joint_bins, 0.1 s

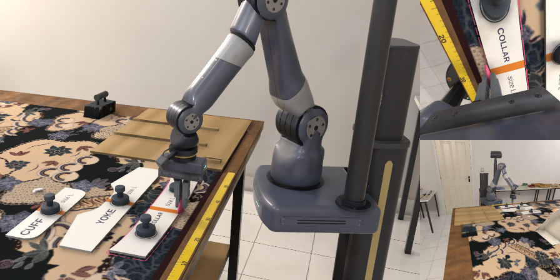R joints -28 31 107 1 41 -46, 383 172 33, 1 1 -100, 96 -29 0, 6. Torso joints 446. Base. Camera 381 1291 614, -5 -94 -35, -100 4 4

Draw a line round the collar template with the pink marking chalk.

130 127 130 128 127 126 12 128 128 128 128
